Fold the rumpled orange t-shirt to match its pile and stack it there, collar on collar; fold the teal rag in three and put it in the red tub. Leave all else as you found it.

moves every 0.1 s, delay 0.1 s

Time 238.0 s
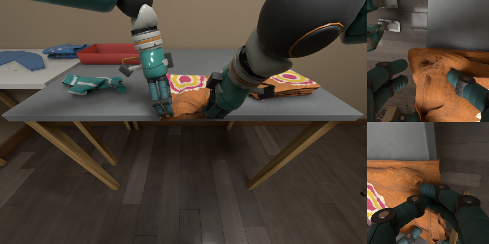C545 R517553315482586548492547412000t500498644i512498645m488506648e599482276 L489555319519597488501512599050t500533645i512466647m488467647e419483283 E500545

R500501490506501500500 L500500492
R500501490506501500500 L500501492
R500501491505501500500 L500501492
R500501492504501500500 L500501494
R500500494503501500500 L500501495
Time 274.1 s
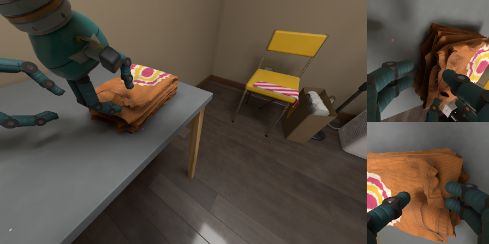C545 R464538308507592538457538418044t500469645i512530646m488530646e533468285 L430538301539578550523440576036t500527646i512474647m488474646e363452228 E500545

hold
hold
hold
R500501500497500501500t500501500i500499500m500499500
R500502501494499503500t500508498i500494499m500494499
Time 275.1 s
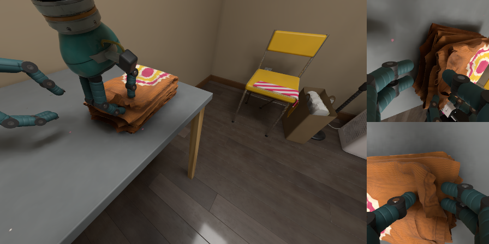C545 R464542308497598517456514411036t500473645i512526646m488526646e539474286 L430538301539578550523440576036t500527646i512474647m488474646e363452228 E500545

R501502501493499504500
R500501500496499502500
hold
hold
R500500500
hold
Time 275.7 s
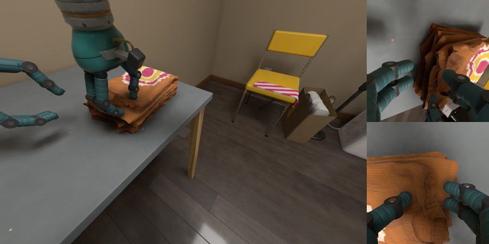C545 R464542308493599511457507410040t500471645i512528647m488528647e541475286 L430538301539578550523440576036t500527646i512474647m488474646e363452228 E500545

Rt500505500i500494500m500495500
R500500499
Rm500495500
R500501499t500504500i500494500m500495500e499497501
R499501499t500504500i500494500m500495500
R499501499t500504500i500494500m500495500
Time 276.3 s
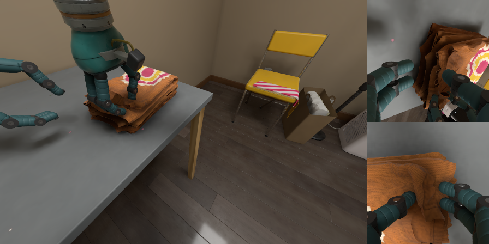C545 R464543308493599511457507410028t500477645i512521647m488522647e541475286 L430538301539578550523440576036t500527646i512474647m488474646e363451228 E500545

Rt500504501i500494500m500494500
R500501499t500504501i500494500m500494500
R500501498t500505500i500494500m500494500
Rt500506500i500494500m500494500
R499500499t500506500i500494500m500494500
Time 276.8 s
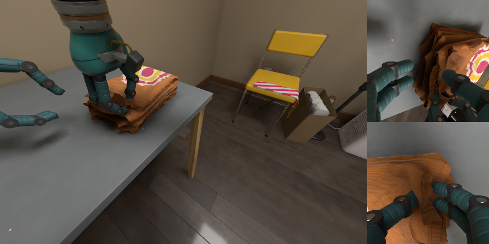C545 R464543307493599511457507410012t500484646i512512647m488513647e541475286 L430538301539577550523440576036t500527646i512474647m488474646e363451228 E500545

Rt500506500i500494500m500494500
R499501499t500506499i500493499m500494499
R500501499t500506499i500493499m500494499
R500501499t500506499i500493499m500494499
Rt500506500m500495500
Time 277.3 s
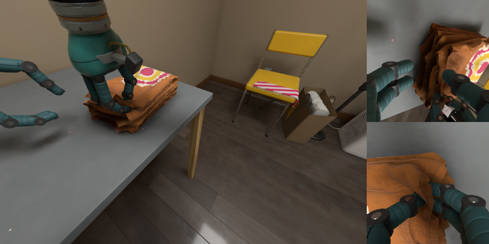C545 R463543307493599511457507410000t500490646i512505648m488506647e540475286 L430538301539578550523440576036t500527646i512474647m488474646e363451228 E500545

Rt500501499m500494500
Rt500507497i500493497m500495498
Rt500520490i500483492m500485493
Rt500531481i500475485m500478486
Rt500535477i500472483m500475484
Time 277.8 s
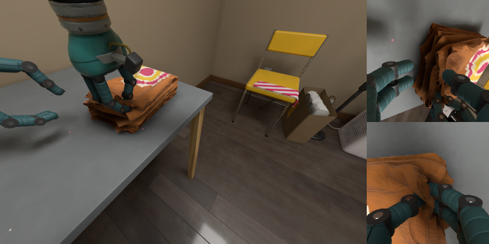C545 R463543307493599511457507410000t500491646i512503647m488503647e540475286 L430538301539578550523440576036t500527646i512474647m488474646e363451228 E500545

hold
Rt500533478
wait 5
R499500498503500499500
R499500495506501497500
R498500493509502495500
R497500493512502494500
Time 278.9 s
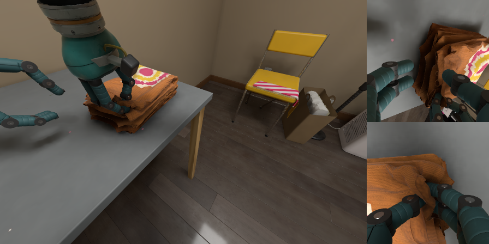C545 R463543306497599517457514411000t500492646i512503647m488502646e539474286 L430538301539578550523440576036t500527646i512474647m488474646e363451228 E500545

R498499493513501494500
R498499493513501494500
R499500494513502494500
R499500494513502494500
R499499495513501494500
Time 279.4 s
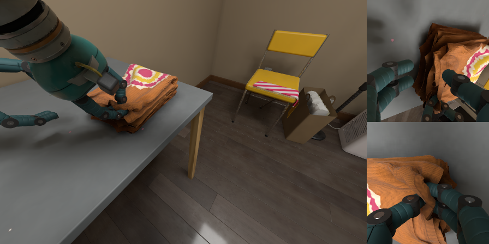C545 R463543303508591540457540419000t500493646i512503647m488502646e532471284 L430538301539578550523440576036t500527646i512474647m488474646e363451228 E500545

R499500496513501494500
R499500496513502494500
R499500496512502494500
R499500497512502493500
R500500498513502494500
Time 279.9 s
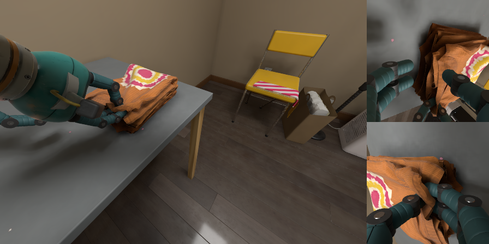C545 R463542301521576562462565434000t500493645i512503647m488502646e519471278 L430538301539578550523440576036t500527646i512474647m488474646e363451228 E500545

R500500498511501495500
R500500498507501496500
hold
R500500500501500500500
hold
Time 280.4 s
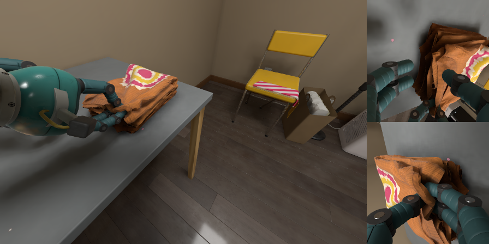C545 R463542301525567570464574443000t500493645i512503647m488502646e514472275 L430538301539577550523440576036t500527646i512474647m488474646e363451228 E500545

hold
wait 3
R501499500t500531479i500474484m500477486
R501498501t500520487i500485490m500488492
R501497502t500500496i500505497m500506498
R501497501500500499500t500486500i500517499m500517500
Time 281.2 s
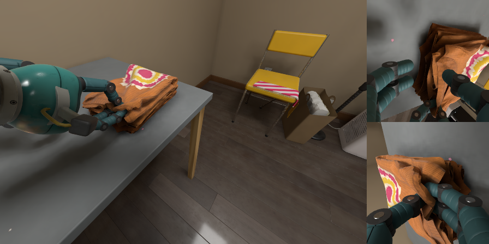C545 R463542301525567570464574443000t500493644i512504646m488503645e515471276 L430538301539578550523440576036t500527646i512474647m488474646e363451228 E500545

R501497501t500483501i500519500m500519501
R501497501t500484502i500516501m500517502
R501497502t500493501i500507501m500507501
R501497502t500499501i500501501
R501497502t500501500m500499500
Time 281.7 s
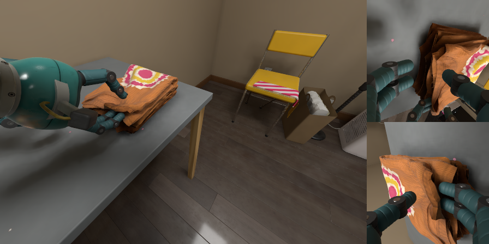C545 R464540302526567570465574443029t500477645i512522647m488522646e516470276 L430538301539578550523440576036t500527646i512474647m488474646e363451228 E500545

R501497501i500499500
R501498501t500501500
hold
hold
hold
R498500497
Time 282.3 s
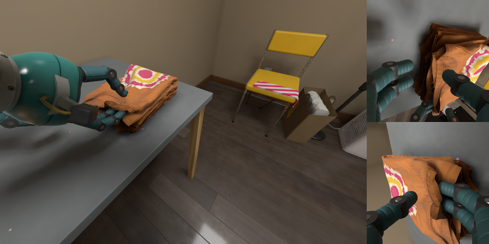C545 R464539302526567570465574443026t500478646i512521647m488521646e516469277 L430538301539578550523440576036t500527646i512474647m488474646e363451228 E500545

R497500494e496497498
R496500492500500501500
R495501490 L500500500
R495502490
R495505491
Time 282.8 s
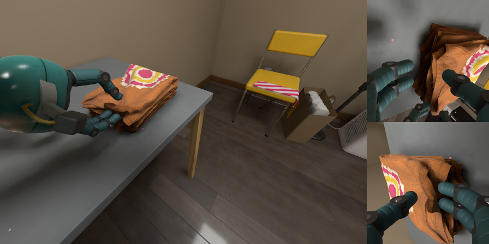C545 R462539298525567570464574443026t500478646i512521647m488521646e514469275 L430538301539577550523440576036t500527646i512474647m488474646e363451228 E500545

R496508492
R496509492
R496509491
R496508491
R495506490
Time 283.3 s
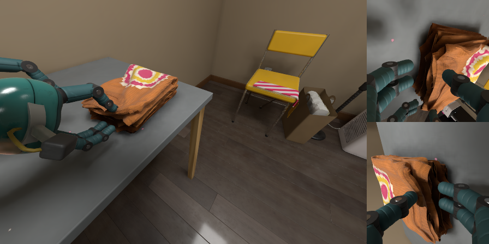C545 R460543294525567570464574443026t500478646i512521647m488521646e511472273 L430538301539578550523440576036t500527646i512474647m488474646e363451228 E500545

R495504489
R495502489
R495499490
R495495491
R496493492
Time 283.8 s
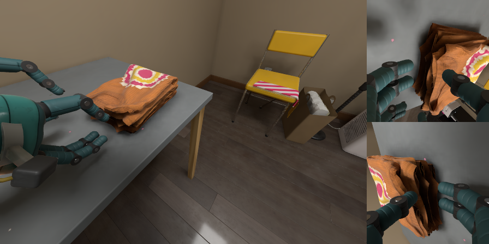C545 R457544288525567570464574443026t500478646i512521647m488521646e508474270 L430538301539578550523440576036t500527646i512474647m488474646e363451228 E500545

R497493493
R497494495
R498496498
hold
hold
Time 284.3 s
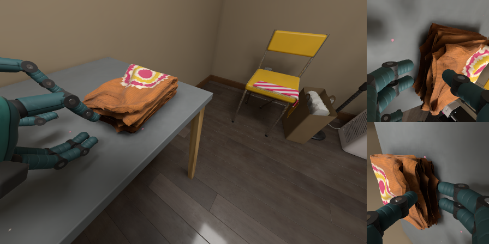C545 R456541286525567570464574443026t500478646i512521647m488521646e506473269 L430538301539578550523440576036t500527646i512474647m488474646e363451228 E500545

R501500500
hold
hold
R500494502497500501500t500505500i500495500m500496500 L502493505498501501500t500491500i500509500m500508500
R501488505494499503500 L505485510495501502500t500496499i500503499m500502499
R502482508491499505500t500505500i500495500m500496500 L509478517493502503500t500486495i500511497m500511497
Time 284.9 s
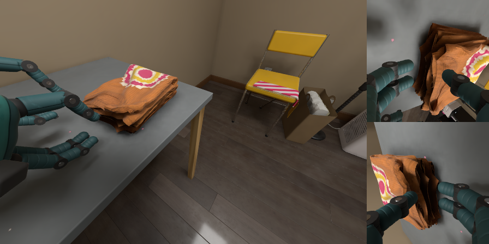C545 R456540286525568569464573441025t500479646i512520647m488521646e507472270 L431537302539578549523441577033t500526646i512475647m488475647e363451229 E500545

R503479509488498505500t500501500i500499500m500499500 L511476521491502503500t500495500i500505500m500504500
R503481510487498506500t500506498i500495499m500496499 L513480525491502503500t500498501i500503501
R504487511488498506500t500501500i500499500m500497500 L514487526491502504500t500500503i500502502m500501502
R505492512489499505500t500504499i500497499m500497499 L515493528493502504500t500501500i500500501
R505495513490499504500t500498501i500501501m500499501 L515496530495501504500t500488495i500510496m500509497e519502535
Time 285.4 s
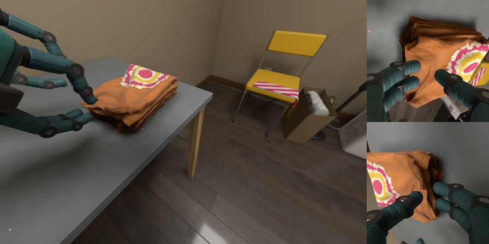C545 R457531291514584552459553426012t500485645i512514646m488515646e521466280 L437526315534588533530456585017t500517646i512483647m488482647e370450246 E500545

R505496512490499504500i500501500 L516497532496501504500t500499500i500502500m500503500
R506496512491499505500 L517497534496501504500t500494498i500505498m500505498
R506498512491499505500 L517499534495501504500t500505503i500497502m500498502
R505499512490499504500 L516499533496501504500m500498501
R505499512490499504500 L516500532496501504500t500504502i500497501m500498501
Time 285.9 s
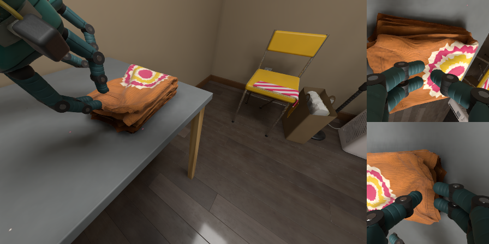C545 R460529297506593536457535417014t500484646i512515646m488515647e532467284 L446526333528593524535466587009t500513644i512487646m488486646e384452265 E500545

R504501510491499504500 L516503530497500504500
R504505509491499503500 L516509529497500504500
R503509508491499502500 L514514528497501504500
R502509506493499501500 L511514523498500504500
R501507504495499501500 L508512516499500503500
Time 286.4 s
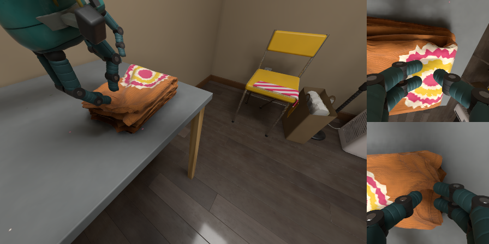C545 R462531302500598520457519412014t500484646i512515646m488515647e536470286 L453529348522596518538474589013t500516646i512485647m488485647e398457277 E500545

R501504501 L504506508
hold
hold
hold
R499503500 L500503501
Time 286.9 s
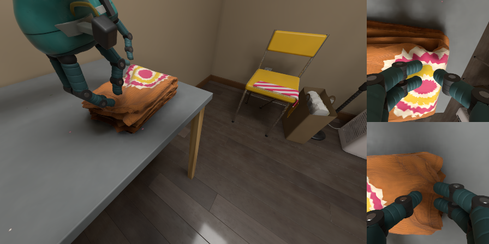C545 R462533302499599516458514411014t500484646i512515646m488515647e537471286 L455532352520597517539476589013t500516646i512485647m488485647e404459280 E500545

R499506500499500500500 L500506501
R499509499 L501510502
R499511499499501500500 L501512503
R499512499 L501513502
R500512499499500501500 L501513502
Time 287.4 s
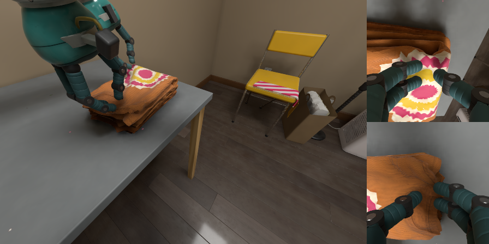C545 R462538302500599515457513411014t500484646i512515646m488515647e536474285 L456537353520597517539476589013t500516646i512485647m488485647e406462281 E500545

R500512499 L501513503
R500512499499500500500 L501513503
R499510498498500500500 L501511502
R499507499 L500507501501499500500
L500503501
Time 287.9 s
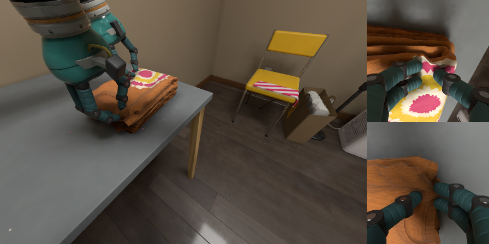C545 R461543301499599513457511410014t500484646i512515646m488515647e536477284 L456543354520597517539476589013t500516646i512485646m488485647e408466282 E500545

L500501500500500500500
hold
hold
Lt500501500
R500496500 L500496500
R500489499 L500489500
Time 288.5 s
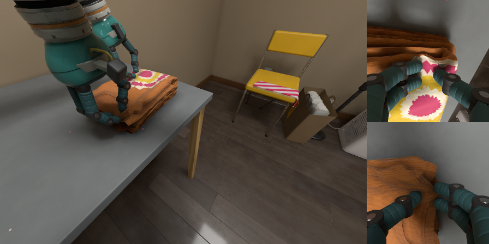C545 R461544301499599512457510410014t500484646i512515646m488515647e536478284 L456544354520596518539476589014t500516646i512485646m488485646e408466282 E500545

R500480499e502486503 L500480500
R499473498500500501500 L499473499
R499469496 L497469497
R499468494 L495468495e491479495
R498469492 L492470492e489479493
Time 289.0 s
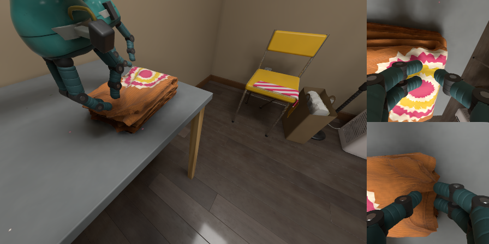C545 R461531300498599512457510410014t500484646i512515646m488515647e537469286 L455531353519596518539476589014t500516646i512485646m488485646e404457280 E500545

R497470489 L487471489
R497475489 L486475489
R498482490 L488481490
R499488494 L493488494
L497495498
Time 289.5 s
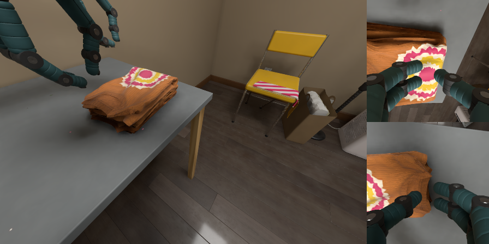C545 R460518295498599512457510410014t500484646i512515646m488515647e536464286 L450518348519596518539476589014t500517646i512485646m488485646e398451276 E500545

hold
hold
hold
R510499501501499500500t500492500i500508500m500508500 L500499497500499500500t500508500i500491500m500491500
R522499504501497500500t500490500i500510500m500510500 L500498493499497500500t500510500i500490500m500490500
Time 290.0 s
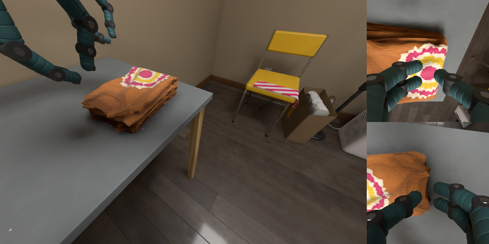C545 R461517294498599513458511410017t500482646i512516646m488516647e538463286 L449517347520596518538476589017t500518646i512484646m488484647e397450275 E500545

R535498507501495501500 L501497489499496500500m500491500
R544497509501494501500 L502497486499495500500
R548497510501494500500 L502497485499494500500
R549497509501494500500 L501497485499493500500
R548497509501494500500 L501497485498493500500
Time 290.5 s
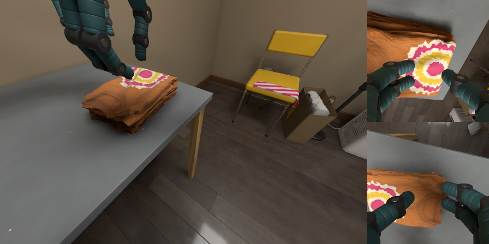C545 R482515299495599515466512407034t500474646i512525646m488525647e556464289 L449515341518597518530477593034t500526646i512475646m488475647e393448272 E500545

R548497510501493500500e550496495 L501497485498494499500
R548497510501493500500 L502497485499494499500
R548497509501494500500 L501497485499494500500
R548496509501494501500 L501496486499494500500
R548497510501494501500 L501497486498494500500
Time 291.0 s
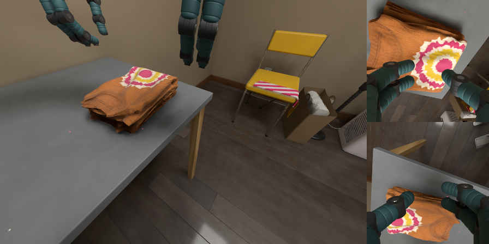C545 R508513304492598516478514404034t500474646i512525646m488525647e584462286 L450513333517597518518479596034t500526646i512475646m488475647e390445269 E500545

R547497510501494500500 L502497485498493500500
R548497510501493500500 L502497485499493500500
R548497509501493500500 L501497485499494500500
R548497509501494500500 L501497485499494499500
R548496510501494500500 L501496485499494499500
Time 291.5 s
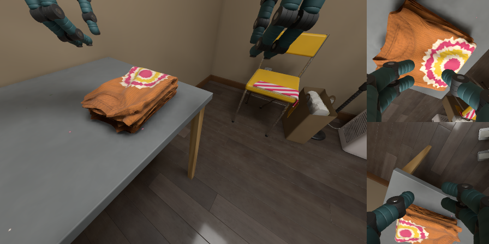C545 R534512310489598517490516402034t500474646i512525646m488525647e608461273 L451512325515597518506481598034t500526646i512475646m488475647e387442265 E500545

R546497509501494500500 L501496486498494500500
R538498507501495500500 L501497488498495500500
R528498506501496500500 L501499492499497500500e499494497
R514498503 L500500496
R504500501 L500500499500499500500
